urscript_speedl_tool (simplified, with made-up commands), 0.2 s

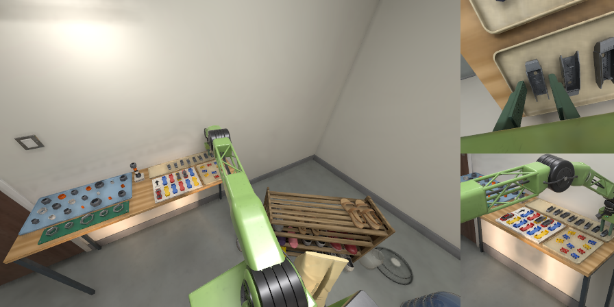R -181 916 1180, 0 100 0, -91 0 -41, 42. Base. Camera 930, 0 61 79, 100 0 0

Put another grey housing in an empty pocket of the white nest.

speedl(in_tool([0.000, 0.002, 0.022, 0.00, 0.01, -0.04]), a=5)
rq_move(203)
set_base([0.000, 0.000, 0.00])
